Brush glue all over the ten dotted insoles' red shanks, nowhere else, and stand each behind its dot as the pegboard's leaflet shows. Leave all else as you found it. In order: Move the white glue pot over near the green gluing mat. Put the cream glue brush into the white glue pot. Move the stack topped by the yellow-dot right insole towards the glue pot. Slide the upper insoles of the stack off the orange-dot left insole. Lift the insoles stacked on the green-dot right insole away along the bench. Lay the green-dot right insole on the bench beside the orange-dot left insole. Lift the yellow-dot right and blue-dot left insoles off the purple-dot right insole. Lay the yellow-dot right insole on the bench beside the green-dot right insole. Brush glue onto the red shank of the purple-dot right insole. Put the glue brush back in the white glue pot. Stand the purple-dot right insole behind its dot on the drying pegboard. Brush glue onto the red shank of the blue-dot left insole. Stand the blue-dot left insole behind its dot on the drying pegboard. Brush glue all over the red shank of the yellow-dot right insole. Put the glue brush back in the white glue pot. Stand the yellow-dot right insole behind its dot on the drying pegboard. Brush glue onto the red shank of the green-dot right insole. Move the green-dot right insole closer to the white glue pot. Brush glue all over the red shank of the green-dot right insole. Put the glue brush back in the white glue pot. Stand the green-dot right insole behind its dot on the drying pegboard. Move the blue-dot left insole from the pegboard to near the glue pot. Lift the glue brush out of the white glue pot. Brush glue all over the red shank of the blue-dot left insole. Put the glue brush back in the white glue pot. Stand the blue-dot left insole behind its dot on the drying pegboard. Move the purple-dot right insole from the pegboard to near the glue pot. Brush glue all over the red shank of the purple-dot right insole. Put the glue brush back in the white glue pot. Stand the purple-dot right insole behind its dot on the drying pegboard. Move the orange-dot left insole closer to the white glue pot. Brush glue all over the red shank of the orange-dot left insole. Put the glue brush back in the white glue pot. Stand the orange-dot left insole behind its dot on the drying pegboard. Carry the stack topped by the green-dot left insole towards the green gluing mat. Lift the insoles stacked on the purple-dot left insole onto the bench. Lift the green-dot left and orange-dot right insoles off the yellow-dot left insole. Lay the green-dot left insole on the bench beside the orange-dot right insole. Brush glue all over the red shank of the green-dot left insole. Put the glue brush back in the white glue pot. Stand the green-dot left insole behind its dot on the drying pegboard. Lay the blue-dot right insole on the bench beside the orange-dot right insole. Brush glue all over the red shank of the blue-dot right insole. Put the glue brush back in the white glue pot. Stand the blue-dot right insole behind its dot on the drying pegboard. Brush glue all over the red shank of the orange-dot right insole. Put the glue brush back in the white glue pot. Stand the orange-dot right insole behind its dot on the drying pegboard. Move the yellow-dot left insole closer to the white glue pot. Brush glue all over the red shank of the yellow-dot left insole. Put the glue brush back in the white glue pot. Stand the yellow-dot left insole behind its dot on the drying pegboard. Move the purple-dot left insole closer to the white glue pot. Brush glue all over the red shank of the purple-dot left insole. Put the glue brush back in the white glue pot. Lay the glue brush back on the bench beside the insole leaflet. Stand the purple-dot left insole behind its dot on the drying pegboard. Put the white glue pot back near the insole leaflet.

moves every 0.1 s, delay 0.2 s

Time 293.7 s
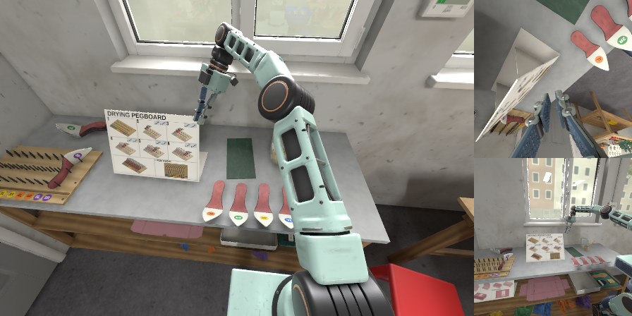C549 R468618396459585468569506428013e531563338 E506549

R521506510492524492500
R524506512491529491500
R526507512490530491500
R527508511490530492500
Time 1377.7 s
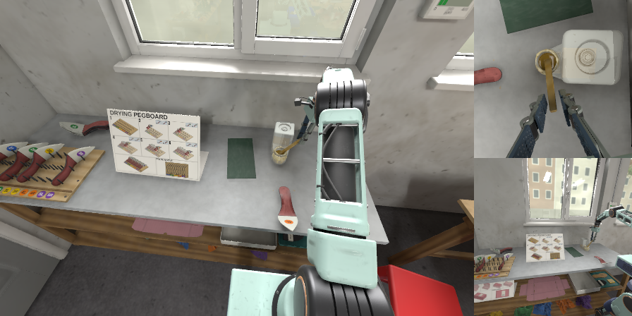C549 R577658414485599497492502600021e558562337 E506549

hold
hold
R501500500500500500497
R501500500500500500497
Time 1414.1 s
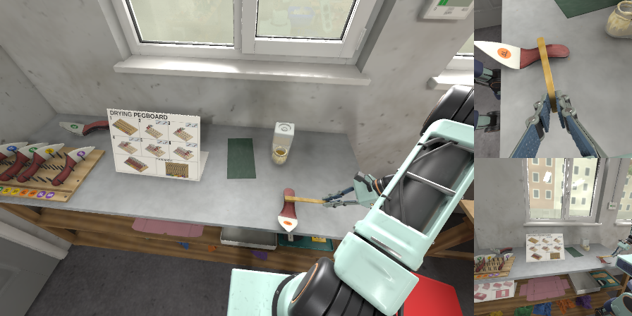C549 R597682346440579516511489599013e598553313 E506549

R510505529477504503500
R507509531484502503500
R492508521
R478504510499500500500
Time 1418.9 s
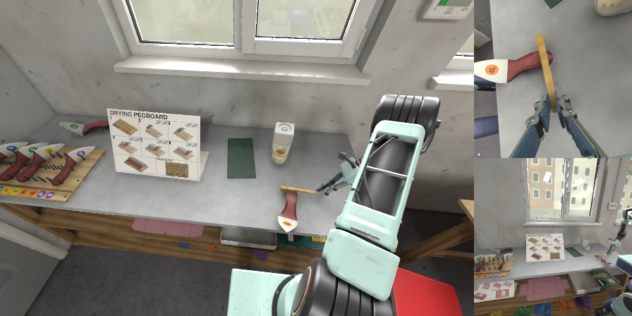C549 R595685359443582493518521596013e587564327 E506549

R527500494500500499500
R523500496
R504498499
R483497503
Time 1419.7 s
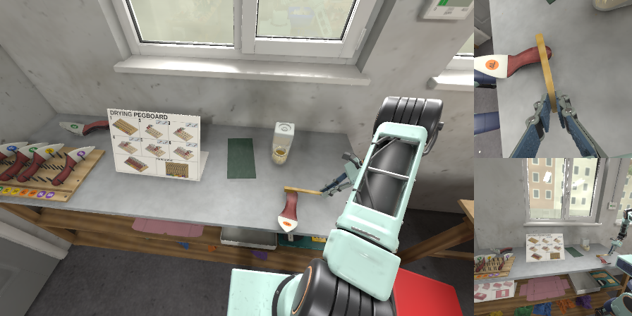C549 R599684359444582492518521596013e588565327 E506549

R512501498500500500500
R522500495
R526501495500500499500
R524500495
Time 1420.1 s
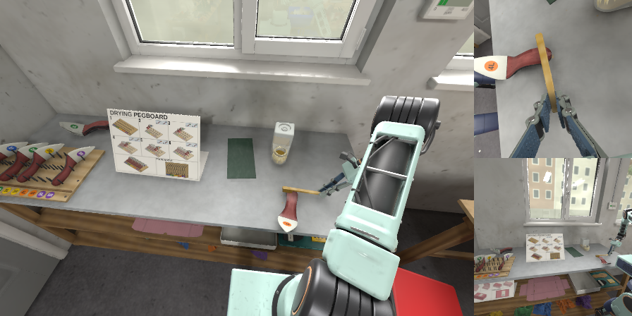C549 R598685359444582492517521596013e587565327 E506549

R507493485505500498500
R487487474512500497500
R479489467520500496500
R481497467524500495500
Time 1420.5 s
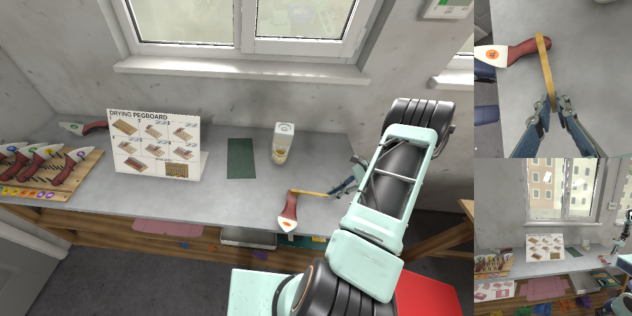C549 R604684354446584497518516597013e591564324 E506549

R489500479516500497500
hold
hold
hold
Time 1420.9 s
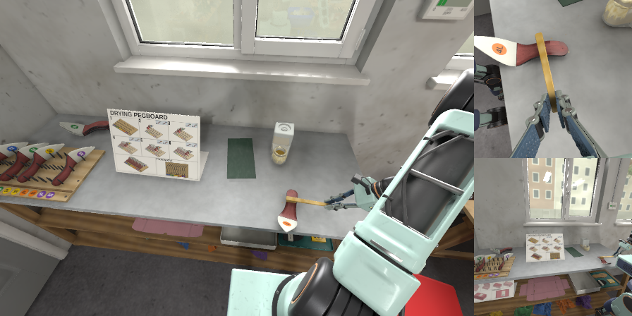C549 R598681343451585520519488597013e594545311 E506549

R501501503485506504500
R502502507472511507500
R502505509477508505500
R502505507489503501500
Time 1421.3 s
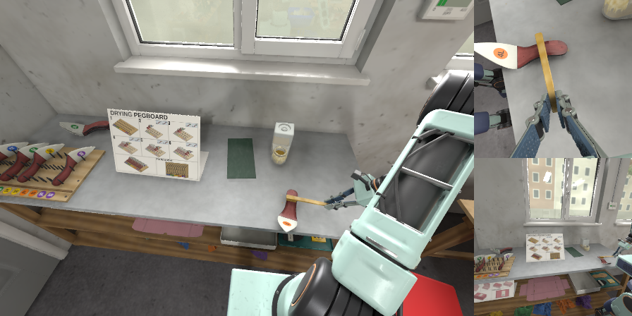C549 R598682344448585510524504597013e592547314 E506549

R504504510496500500500
R507504516498500500500
R512504517498500500500
R515503513
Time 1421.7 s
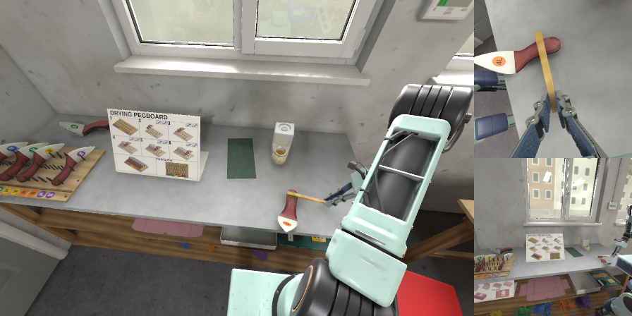C549 R600684349446584497528521594013e589556322 E506549

R513503512
R509503513500500499500
R505504513
R503502510501500499500
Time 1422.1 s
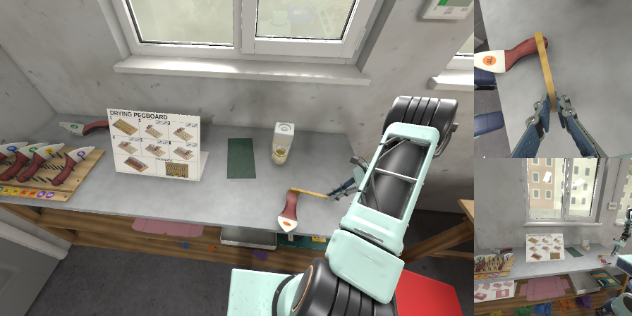C549 R605685355446584496528523593013e591563324 E506549

R495496495
R485489479e490474495
R480489469503500499500e488466491
R481494467504500499500
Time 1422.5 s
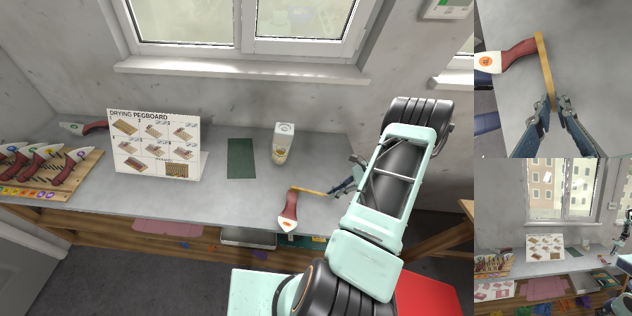C549 R604685355447585496528522594013e590564324 E506549

R490499482501500500500
R499503501498499501500
R505505514496499501500
R508505517497500500500
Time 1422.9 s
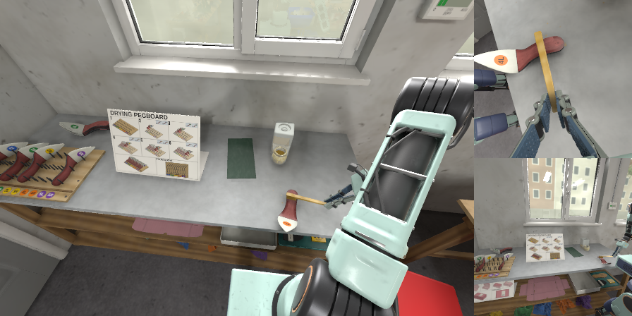C549 R598682345448586501529517594013e587552321 E506549

R513504516498500499500
R515504514
R513503513
R508503512
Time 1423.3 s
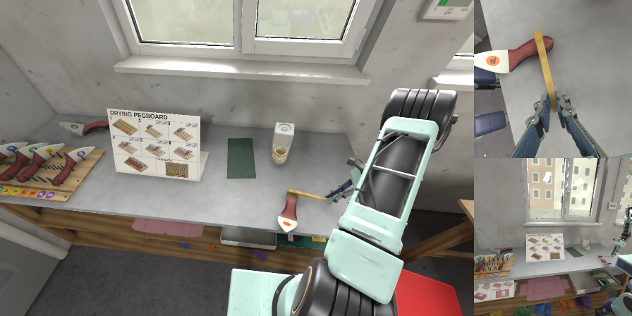C549 R603684352448585495528522594013e588559324 E506549

R505503512
R503502510
R495496495
R486489479501500499500
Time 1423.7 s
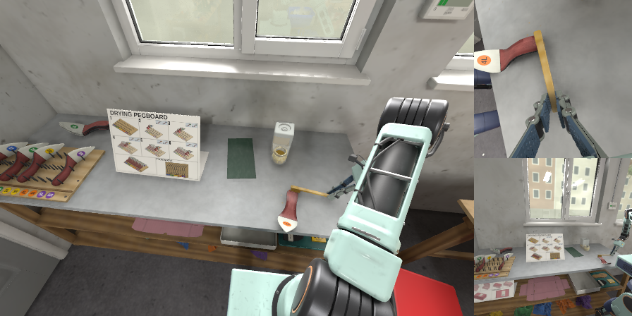C549 R606686357448585495528522593013e589564326 E506549

R480489469503500498500
R480494467504500499500
R489500483501500500500
R500503502497500501500
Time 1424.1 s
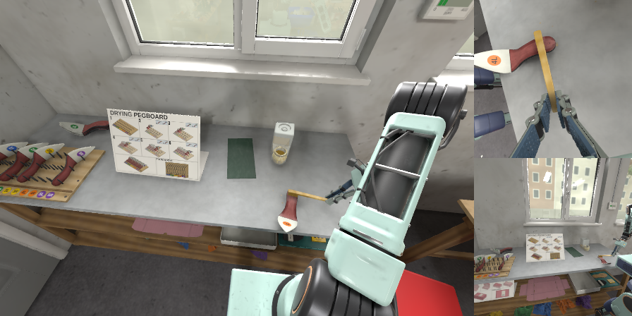C549 R600682348450586499529518594013e587555323 E506549

R505505513496499501500
R508505517497499500500
R512504516
R516503514499500500500
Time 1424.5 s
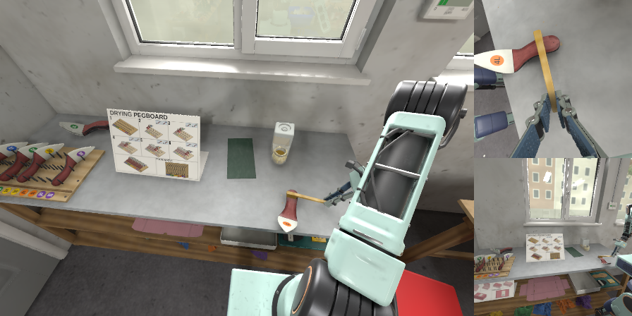C549 R600684349449586496528521594013e586555323 E506549

R514503512
R508503512500500499500
R505503513
R503502510501500499500
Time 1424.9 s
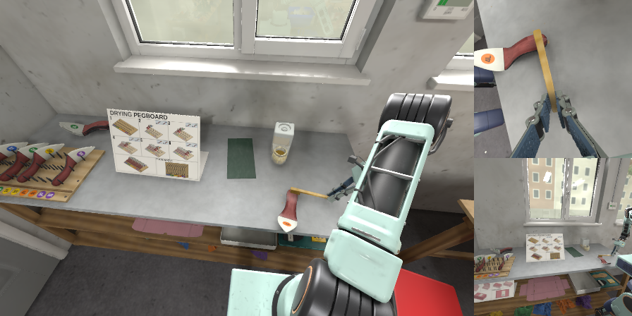C549 R605685355449586494528523593013e588562325 E506549

R495496495
R485489479501501500500
R480489469503500499500
R481494468504500499500
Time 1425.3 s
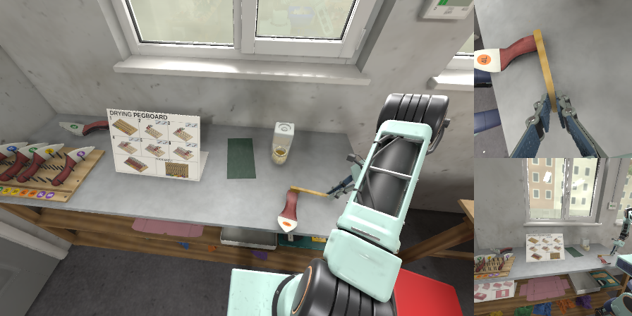C549 R604685355450587495528521594013e588562325 E506549

R489499483501500500500
R499503501498499500500
R505505514496499500500
R508505517496500501500
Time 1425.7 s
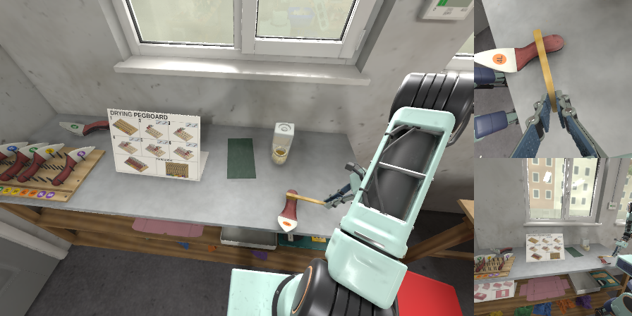C549 R598682345451587499529517594013e586550321 E506549

R513504515498500500500
R516504513
R513503512500500499500
R508503512
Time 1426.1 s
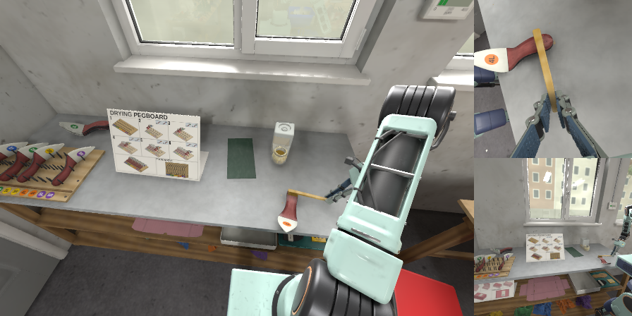C549 R602684352451587494528522593013e586558325 E506549

R505503513
R503502510
R495496495
R485489479502500499500e489474495
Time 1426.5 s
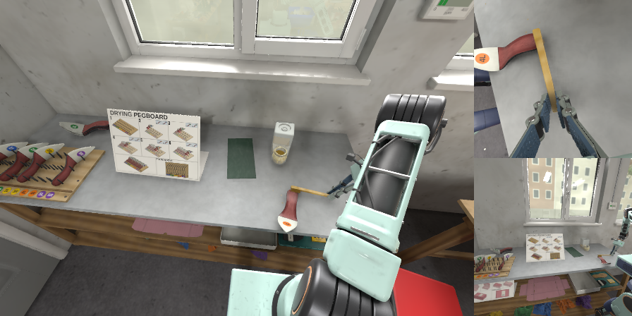C549 R606686357452587493528523593013e588563326 E506549

R480489469504500499500
R481494468504500499500
R490500482501500500500
R499503501497500500500
